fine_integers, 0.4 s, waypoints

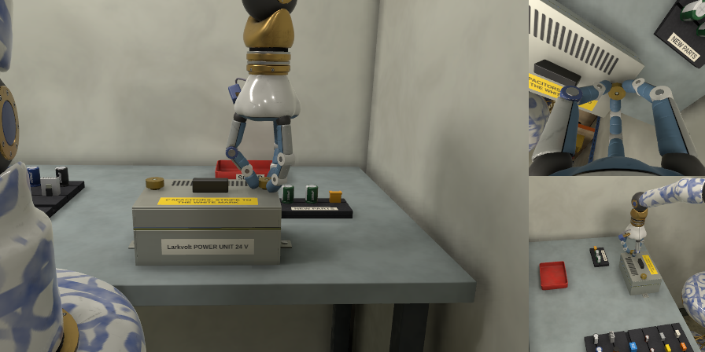R 460 -120 97, 0 -1 -100, 31 -95 0, 19, tips 0 -17 146, 15 9 146, -17 7 146. Base. Camera -151 -278 274, 93 25 -26, 26 -97 2
45951,-12005,9691,30966,4961,-80,1908,0,-1713,14595,1532,859,14582,-1658,681,14626,0,0,0

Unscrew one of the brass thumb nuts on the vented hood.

46105,-12163,9770,25476,18370,-40,456,0,-538,14024,19,67,13779,165,90,13737,-3,1,0
